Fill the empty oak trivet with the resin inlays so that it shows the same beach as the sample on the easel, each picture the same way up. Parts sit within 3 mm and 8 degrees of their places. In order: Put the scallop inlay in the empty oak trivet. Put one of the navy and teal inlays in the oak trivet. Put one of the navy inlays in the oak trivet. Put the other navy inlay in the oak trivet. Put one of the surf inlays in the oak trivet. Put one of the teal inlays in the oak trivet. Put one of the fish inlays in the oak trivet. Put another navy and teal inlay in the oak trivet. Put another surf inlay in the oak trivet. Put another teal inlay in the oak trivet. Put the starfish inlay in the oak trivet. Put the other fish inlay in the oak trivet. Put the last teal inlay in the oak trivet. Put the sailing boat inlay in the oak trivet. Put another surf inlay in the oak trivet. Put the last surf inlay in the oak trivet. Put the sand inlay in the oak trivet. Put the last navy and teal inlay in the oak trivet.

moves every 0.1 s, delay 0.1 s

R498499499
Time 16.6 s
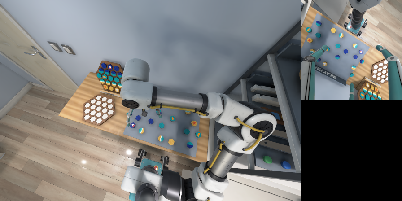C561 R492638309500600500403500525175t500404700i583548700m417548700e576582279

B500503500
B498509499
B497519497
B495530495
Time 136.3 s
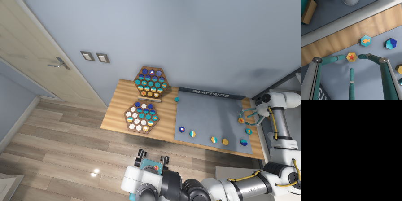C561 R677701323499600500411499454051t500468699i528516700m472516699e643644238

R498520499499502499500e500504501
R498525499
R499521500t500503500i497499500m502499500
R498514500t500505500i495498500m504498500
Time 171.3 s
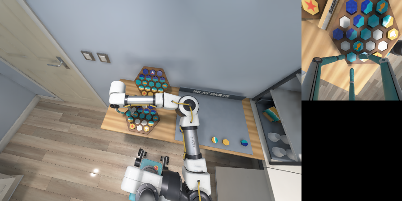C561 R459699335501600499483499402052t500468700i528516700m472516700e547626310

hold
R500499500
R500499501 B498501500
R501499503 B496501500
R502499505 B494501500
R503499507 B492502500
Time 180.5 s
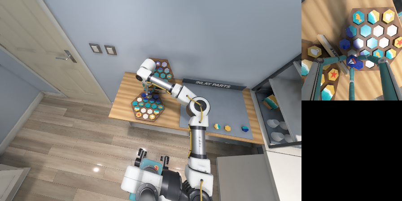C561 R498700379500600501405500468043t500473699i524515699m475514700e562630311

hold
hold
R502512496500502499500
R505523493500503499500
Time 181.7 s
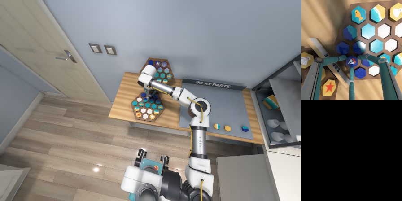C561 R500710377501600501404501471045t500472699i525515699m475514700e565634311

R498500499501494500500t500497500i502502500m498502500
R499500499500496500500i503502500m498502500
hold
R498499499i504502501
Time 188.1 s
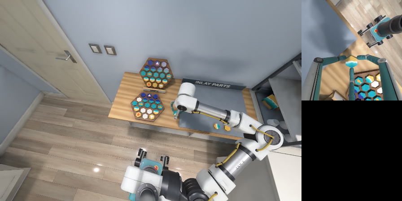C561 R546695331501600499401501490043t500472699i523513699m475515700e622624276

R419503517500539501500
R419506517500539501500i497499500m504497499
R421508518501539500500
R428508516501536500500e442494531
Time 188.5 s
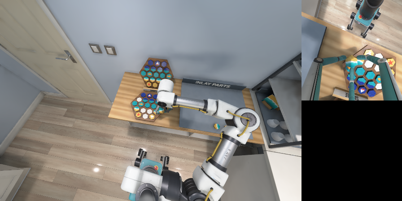C561 R519697337500600498406501535043t500472699i523513699m475515700e602619292

R441507512501530500500e452495522
R460505508501520501500e468496513
R479505504501511501500
R492505501
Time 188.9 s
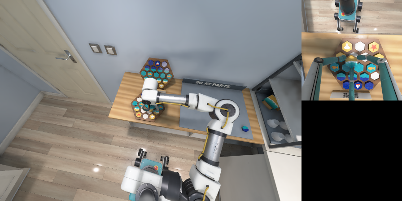C561 R501700342500600499423501564043t500472699i523513700m474514700e583617302

R498505499
R499504499
hold
R499501499
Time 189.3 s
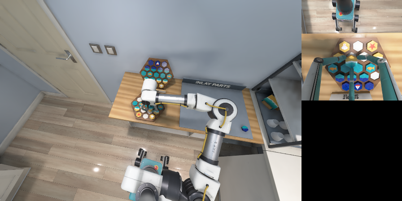C561 R501702342500600499424500565043t500472699i523513700m474514700e583618302

hold
R499500499
hold
hold
R498510499500501500500
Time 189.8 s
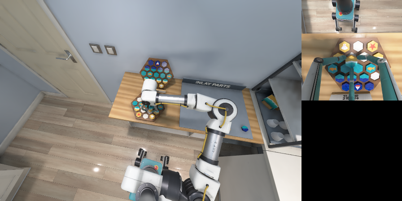C561 R501702342499600500424500565043t500472699i523513700m474514700e583618302

R498520499500502500500
R498524499499502500500
R499518499
R498510499500501500500
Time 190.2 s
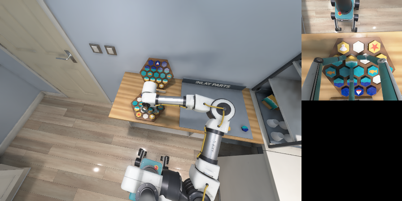C561 R500708342499600499425500566043t500472699i523513700m474514700e583621303

R499505499i498499499m503498499
R499503499t500501500i499500500m501499500
Rt500499500i501500500m499500500
R500501500500498500500t500498500i501501500m499501500
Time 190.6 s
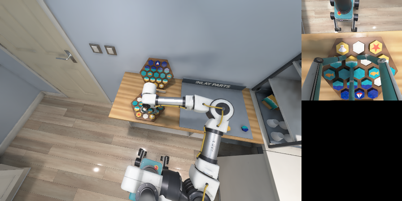C561 R500710342499600499425500566044t500472699i524513700m474515700e583622304

R500500500500496500500t500497500i502501500m498501500
Ri502501500m498501500
R500499500t500499500
Rm497502500
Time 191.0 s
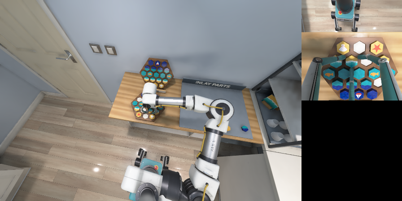C561 R501711342499600499423500564047t500469699i526515700m474515699e583623304

Rm496502501
Rm498501500
hold
R499497500
R499492500
R504482498m501499500
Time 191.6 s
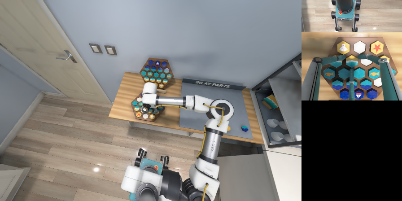C561 R501711342499600499423500564050t500469699i526515700m471517699e583623304

R513472496500501500500i501501500e512484489
R529467491500502500500t500496500i505503500m498501500
R549469487500505499500
R564475483500506499500
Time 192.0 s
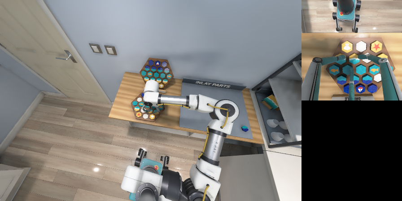C561 R505703341499600499424500564051t500468699i528516700m471516699e587618301

R573481481500507500500t500499500e560496459
R575487480500507500500e560500455
R576491480500507499500e557503452
R575494480499508499500e554509451
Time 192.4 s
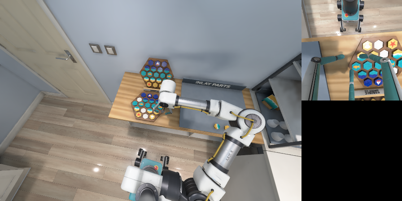C561 R528696336499600500429499570057t500465699i531518700m469517699e606616287

R575496480499508499500e550510448
R575497480499508499500
R575499480500507499500
R576500480500507499500
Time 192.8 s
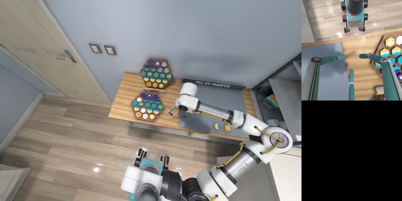C561 R553694329499600500435499576057t500465699i531518700m469517699e624618270

R576501480500507499500e535521443
R576502480499508499500e530520443
R576503480499508499500
R575504480500508499500
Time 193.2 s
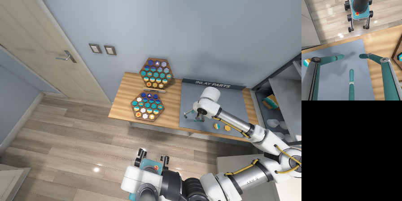C561 R579695323499600500442499581057t500465699i531518700m469517699e636625251

R576504480500507499500
R575505480500507498500
R574506480500507498500e510521457
R566506482500507498500
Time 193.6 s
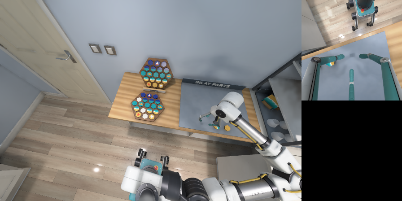C561 R605696317499600500449499586057t500465699i531518700m469517699e643634234

R554505485500506499500
R536504489
R518506495
R505505498
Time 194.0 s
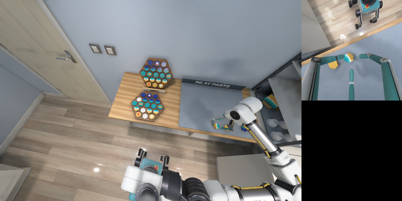C561 R625699313499600500456499590057t500465699i531518700m469517699e644640224

R500505500
R499502500500501499500
R499501499
hold
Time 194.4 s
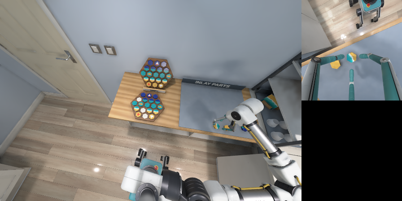C561 R627701312500600500456500590057t500465699i531518700m469517699e645641223

R498499499
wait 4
R498498499
hold
hold
R499509500
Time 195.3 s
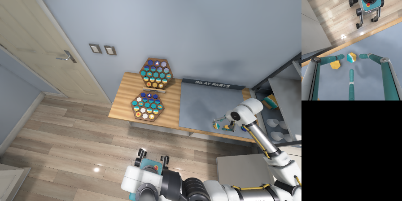C561 R627701312500600500457500590057t500465699i531518700m469517699e645641223

R499519500500501500500
R499524499
R499521499t500502500i497499500m502499500
R499514499t500504500i495498500m504498500
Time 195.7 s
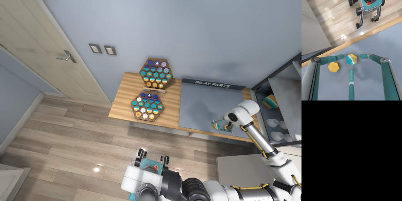C561 R627707312500600500457500590057t500465699i531518700m469517699e645642223

R499510499i495497500m504498500
R499505500t500504500i495497500m504498500
Rt500504500i495497500m504498500
Rt500504500i495497500m504498500
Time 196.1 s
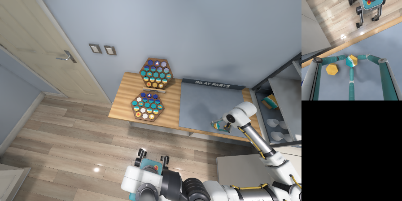C561 R627711312500600500457500590046t500470699i524514700m474515699e645643222

Rt500499500i499500499m504498500
Rt500502500i496498499m504498499
Rm503498499
R498496499m502499499
R498491499
R493482501500499500500
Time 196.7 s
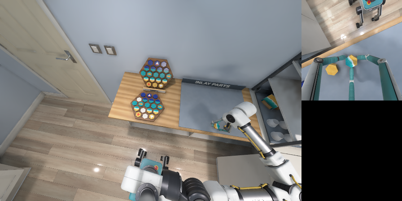C561 R627711312500600500457500590043t500471700i523514700m475514699e645643222

R484471503500497500500i497497499m503498499
R467466508500492500500e497484515
R448467512500486500500e495478525
R432473516500480499500e493476534
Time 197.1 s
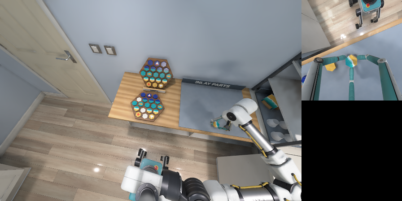C561 R618701314500600500450500587043t500471700i523513700m475514699e644638227

R424480517500478499500e490474540
R421485518500477500500
R421489518500477500500
R420492518500476501500
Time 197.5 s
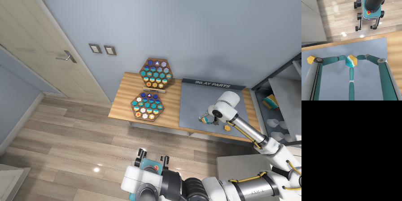C561 R596696320501600500432501573043t500471700i523513700m475514699e641631238

R420494518500476501500e476479552
R420496518500476501500
R420496518500477500500
R420498518500477500500
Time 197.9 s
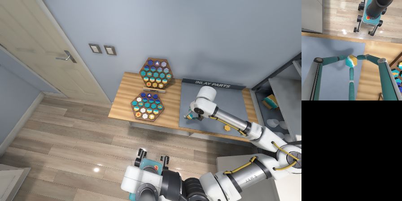C561 R566694326501600500413501549043t500471700i523513700m475514699e630622262

R420499519500477500500e459488555
R421500518500477501500e455490553
R420500518500477501500e451494552
R420501518500477501500e448498550
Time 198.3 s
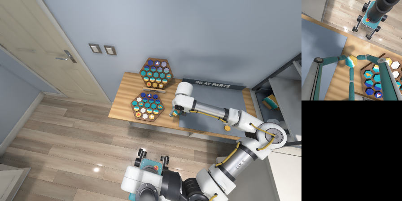C561 R540694333502600500403502524043t500471700i523513700m475514699e614617281

R420502518500476501500e444499547
R421503518500476500500
R421503518500476500500
R421504518500477500500
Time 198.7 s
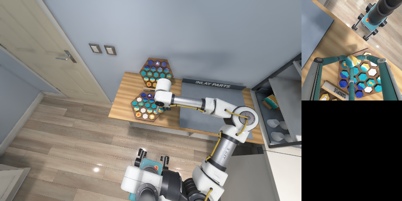C561 R517695338502600499400502499043t500471700i523513700m475514699e599617293

R422505518500477501500e435509532
R429504516501479501500
R442504512501482501500
R461504508501488501500
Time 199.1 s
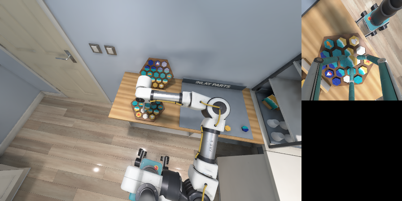C561 R493697344502600499404502473043t500471700i523513700m475514699e577619305

R480505504
R493505501
R498504499
R499503499
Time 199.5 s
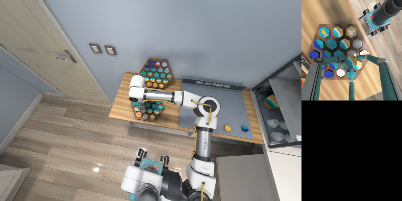C561 R486699345501600500406501466043t500471700i523513700m475514699e569622308

R499502499
hold
hold
R499500499
hold
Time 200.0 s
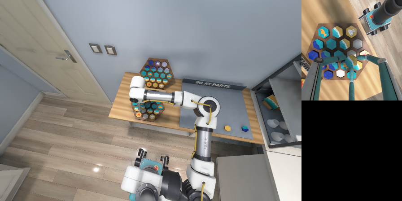C561 R486700345501600500406501466043t500471700i523513700m475514699e569622308

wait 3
R499500499
hold
hold
R502512496500499499500
R504523494500498499500
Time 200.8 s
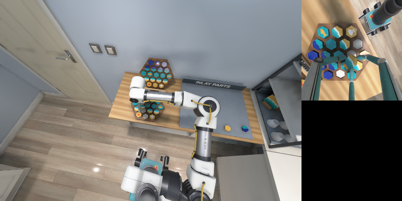C561 R486701345501600500406501466043t500471700i523513700m475514699e569623308

R504526494t500503499i497499499m502498500
R502519497e502508502
R500512498
R499509499500500500500t500502500i498498500
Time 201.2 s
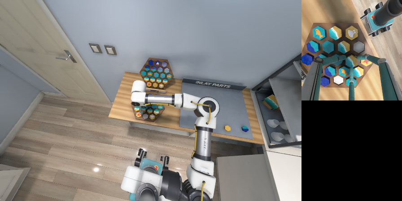C561 R487708344502600500407502464043t500472699i523514699m475514700e570626309

R499506499t500501500i499499500m501499500
R499504500t500499500i501500500m499500500
R499501500t500499500i501501500m499501500
R500500500500501500500t500498500i502501500m498501500
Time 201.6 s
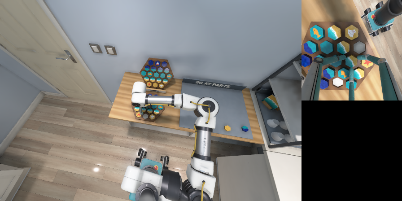C561 R487710344502600500407502464045t500470699i524514700m474514700e570627309

Rt500498500
Rm498501500
Rm498501500
Rm498501500
Rm498501500
Rm498501500
R498496500m498500500
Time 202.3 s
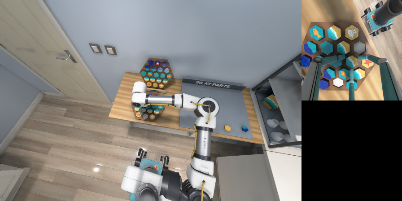C561 R488710344502600500406501465049t500468699i525515700m472516699e571627309

R498491500m498500500
R504482498i502501500m500499500
R515473495m501500500
R534468491t500496500i505503500m499502500
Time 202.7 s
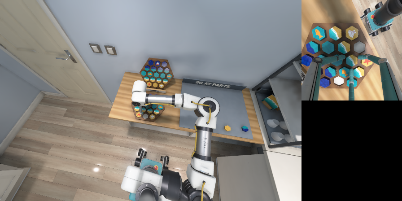C561 R488707344502600499406501465051t500468699i526516700m471515699e571626309

R553470487500501500500i504502500m498502500e549484479
R568476483500502500500e562488472
R576482482e568493466
R578488480499502500500e568499462
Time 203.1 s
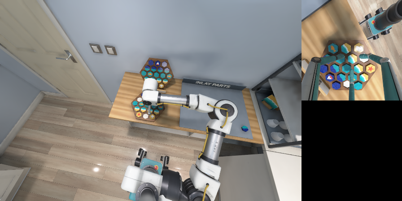C561 R506698340501600500406501466058t500465699i530518700m470517699e586621303

R578491481e566503458
R578493480499502499500e563505454
R578495480e559507451
R578497480500502499500
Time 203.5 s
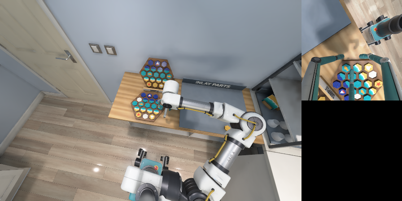C561 R536695333501600500405501468058t500464699i530518700m469517699e613622284

R578498480
R579499480500502499500
R579499481e543517441
R578500481499502499500e537516441
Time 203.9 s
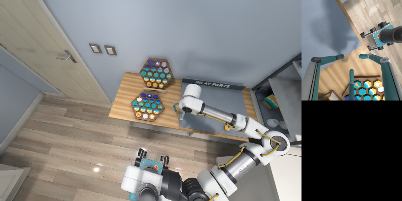C561 R560695328501600500405501470058t500464699i530518700m469517699e626626271

R578500481
R578501480499502500500
R578502480500502500500
R578502480500502499500
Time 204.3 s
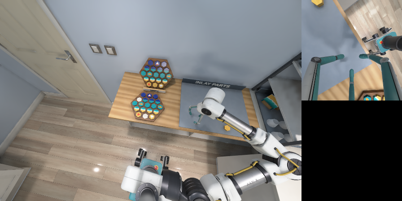C561 R586695322500600500404500472058t500464699i530518700m469517699e638632251

R579503480500502499500e514518448
R579504481500502499500
R579504481500502499500
R578504480
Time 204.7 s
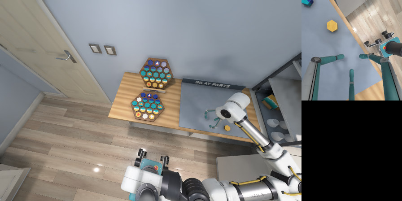C561 R617697315500600500403500474058t500464699i530518700m469517699e644639229

R577505481500502499500
R569505482
R556504485
R538504490
